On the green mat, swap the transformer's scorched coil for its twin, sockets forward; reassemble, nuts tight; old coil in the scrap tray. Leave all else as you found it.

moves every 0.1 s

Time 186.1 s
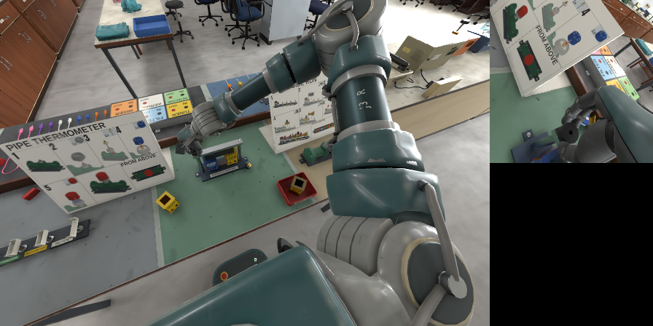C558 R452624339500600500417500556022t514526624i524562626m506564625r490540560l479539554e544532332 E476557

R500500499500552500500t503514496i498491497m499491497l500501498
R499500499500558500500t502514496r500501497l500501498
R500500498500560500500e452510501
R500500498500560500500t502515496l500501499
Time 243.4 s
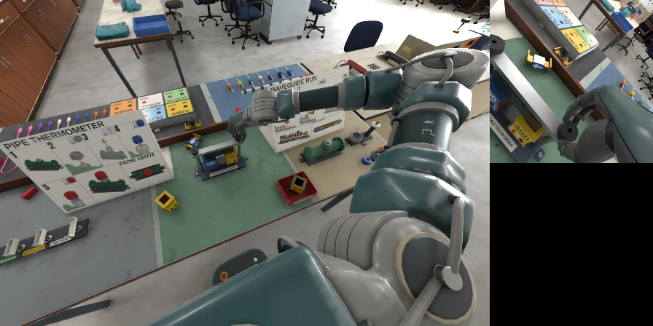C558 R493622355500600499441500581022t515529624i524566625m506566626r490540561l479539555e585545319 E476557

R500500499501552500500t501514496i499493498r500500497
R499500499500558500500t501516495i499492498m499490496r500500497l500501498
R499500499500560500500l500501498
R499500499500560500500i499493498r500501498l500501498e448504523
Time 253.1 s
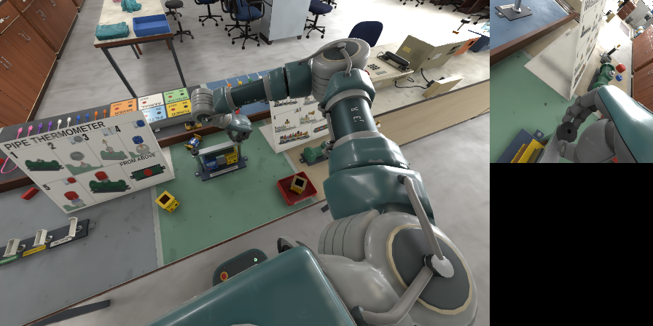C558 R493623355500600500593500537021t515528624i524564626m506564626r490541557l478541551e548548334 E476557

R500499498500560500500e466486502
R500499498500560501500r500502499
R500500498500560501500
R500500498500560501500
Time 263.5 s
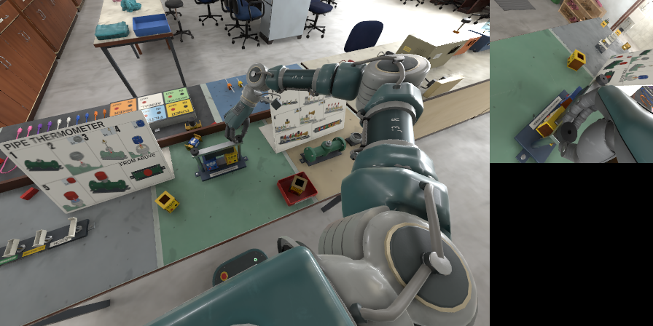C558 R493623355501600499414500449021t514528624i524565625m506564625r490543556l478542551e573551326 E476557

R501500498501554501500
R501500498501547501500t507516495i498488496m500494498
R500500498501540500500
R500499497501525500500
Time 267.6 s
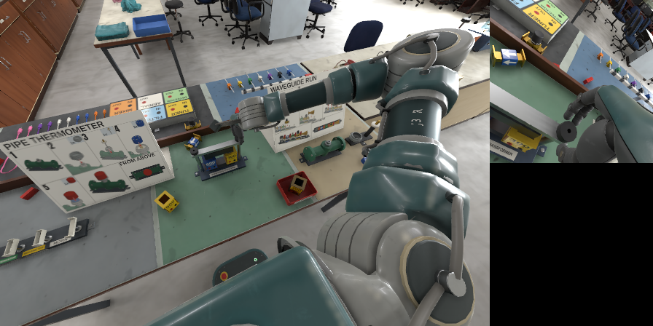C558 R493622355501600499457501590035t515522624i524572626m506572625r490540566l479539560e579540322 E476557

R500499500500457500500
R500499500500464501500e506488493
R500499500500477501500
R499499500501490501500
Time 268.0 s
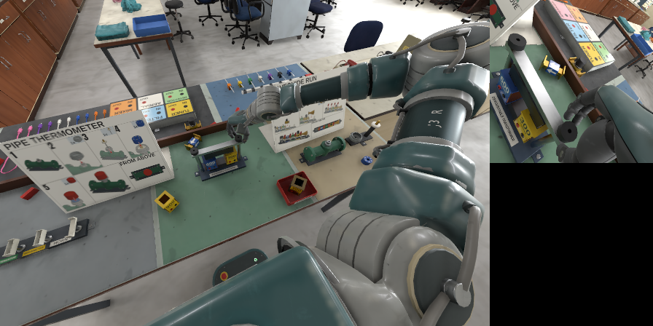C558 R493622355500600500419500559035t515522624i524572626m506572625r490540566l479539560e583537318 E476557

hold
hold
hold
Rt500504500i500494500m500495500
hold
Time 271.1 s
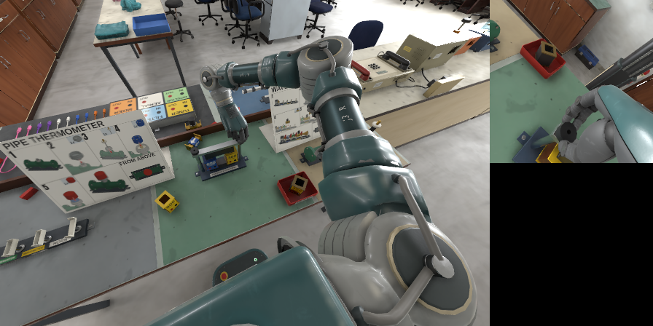C558 R493622355500600500548500412020t514528624i524564625m505563625r490542556l478541551e541547334 E476557

R501499498500560501500
R501499498500560501500
R501499498500560500500
R501499498501560500500
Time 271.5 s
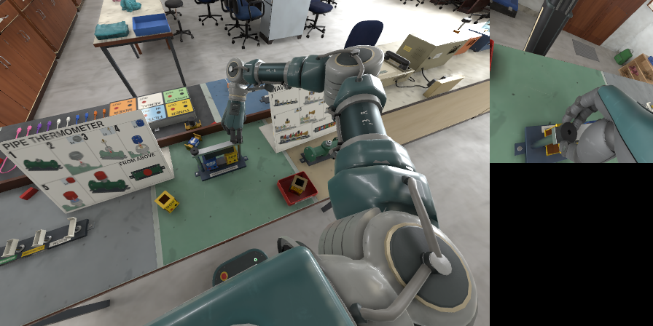C558 R493622355501600499468500405020t512529624i524564625m505563625r490542556l478541551e555550332 E476557

R501499498501560500500
R501499498501560501500
R501499498501560501500t509529488i497485494m500486494r500501500
R500499498501557501500
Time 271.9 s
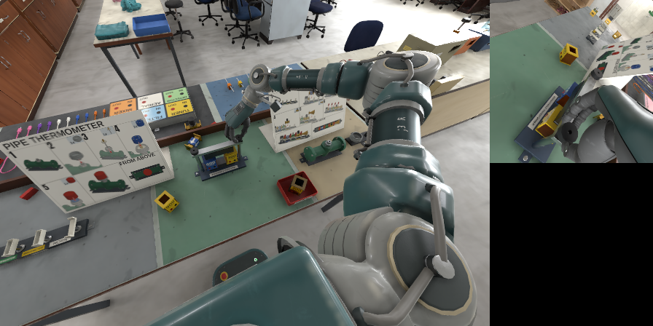C558 R493622355501600499409500459019t509530623i524563625m506564625r490543556l478541551e575549325 E476557

R500499499502550501500e531487481
R500499499502545500500t513529489
R500498499502532500500
R500498499501516501500
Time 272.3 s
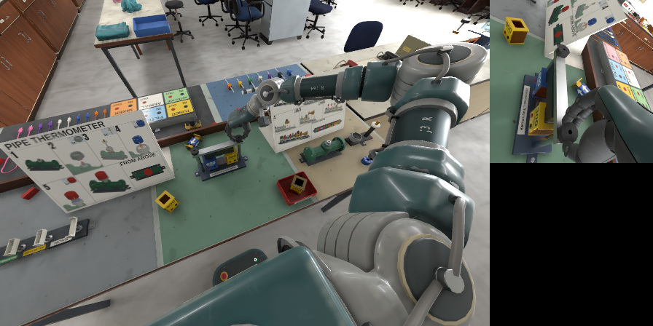C558 R493623355500600499401501511019t508530623i524563625m506565625r490543556l478541551e584544320 E476557

Rt515529489m499484493
hold
Rt516529489i497485495
Rt511520494i498490497m499489496
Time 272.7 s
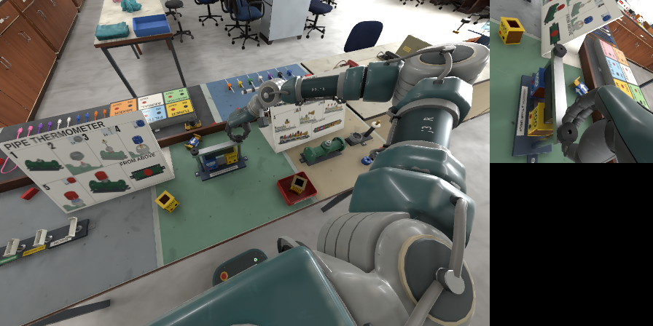C558 R493623355500600499401500512019t510530623i524563625m506565625r490543556l478541551e584543319 E476557

Rt502505499i499497499m500497499
Rt499499500i500500499m500501500
Rt499499500i500501500m500502500
Rt500498500i500501500m500502500
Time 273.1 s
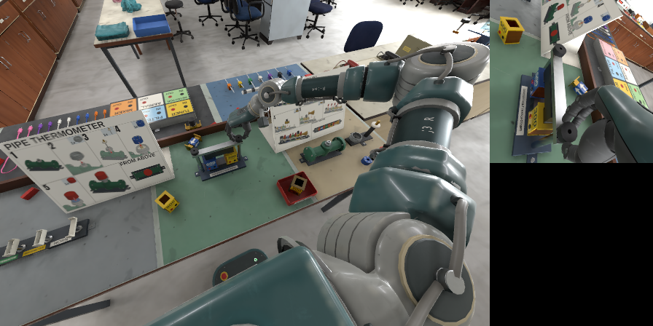C558 R493623355500600499401500512024t509528624i525566625m506567626r490543556l478541551e584543319 E476557

Rt500498500i500502500m500502500
Rt502493500i499506500m500506500r500499502l500499501
Rt504489501i499513500m500510500r500500504l501497503
Rt505489501i499513500m500510500r500499504l501498505
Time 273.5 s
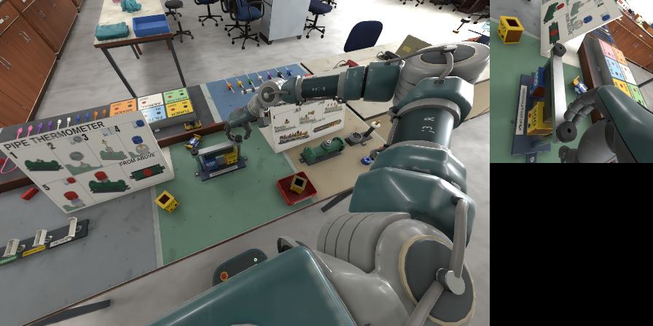C558 R493622356500600500401500512041t511520624i524575625m506575626r490543559l479539553e584543319 E476557

Ri500507500
Rt502496500r500497504
Rr500498504l500500502
Rt501499500r500499505
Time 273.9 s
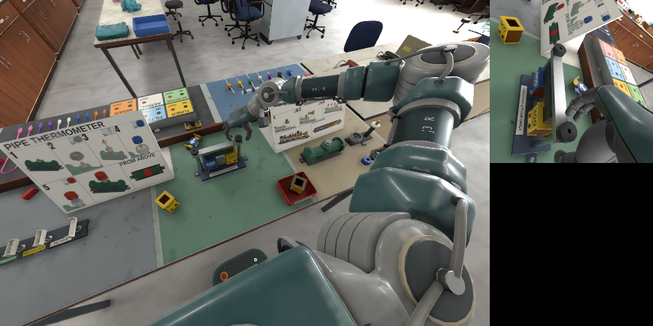C558 R493622355500600500401500512050t514514624i524579625m506580626r490540564l479539557e584543319 E476557

Rt501500500r500500502l500500502
Rr500500502
Rl500500502
R499499498
R499498498
R499494499
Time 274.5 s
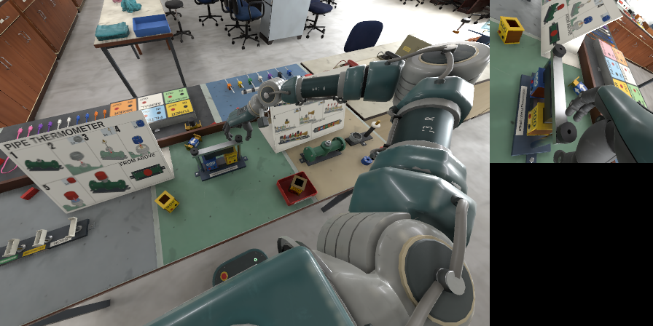C558 R493622355500600500401500512050t515514624i524579625m506580626r490540566l478539559e584543319 E476557

R500484499
R500474496500496500500
R500465489500483500500
R501463482500468500500
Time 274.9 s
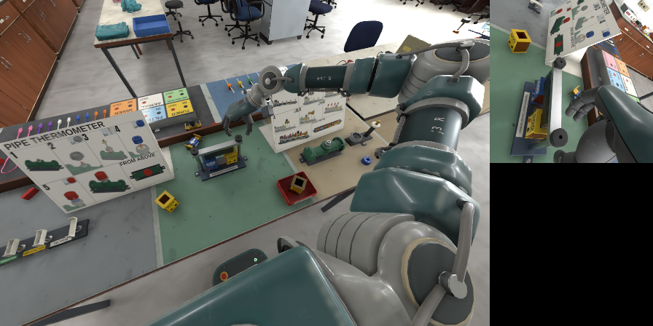C558 R493611353500600500400500498050t515514624i524579625m506580626r490540566l478539559e586542318 E476557

R501464477500456500500
R501469475500451500500e484495510
R500476475500452500500
R500483478500458500500
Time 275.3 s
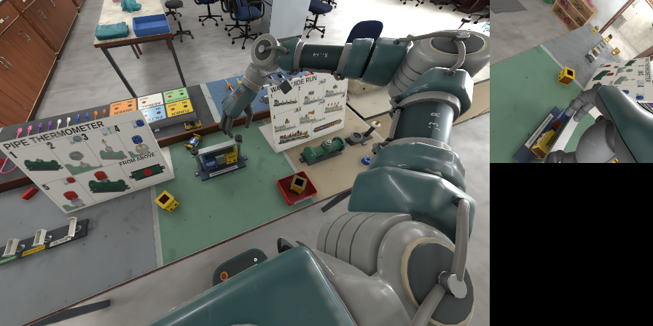C558 R494600344499600501421500439050t515514624i524579625m506580626r490540566l478539559e581540320 E476557

R501494482499468499500
R501501488499478499500
R500503493500489500500
hold
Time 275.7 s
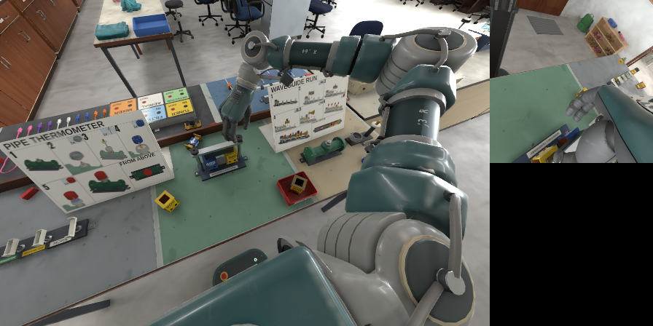C558 R494599340499600500440500420050t515514624i524579625m506580626r490540566l478539559e576540323 E476557

hold
hold
hold
R499500499
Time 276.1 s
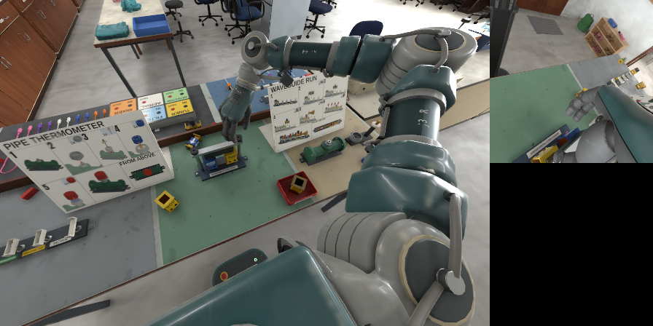C558 R494600340499600500440500420050t515514624i524579625m506580626r490540566l478539559e576540323 E476557

hold
hold
hold
hold
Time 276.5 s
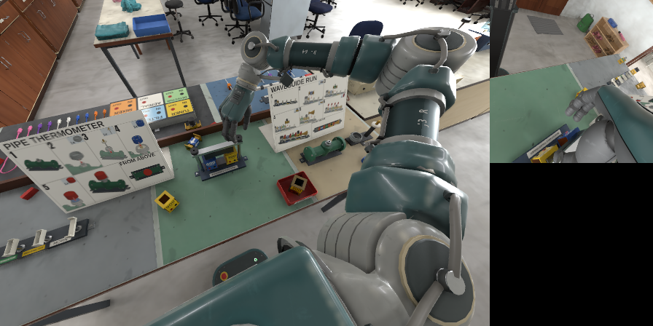C558 R494600341499600500440500420050t515514624i524579625m506580626r490540566l478539559e576540323 E476557

done
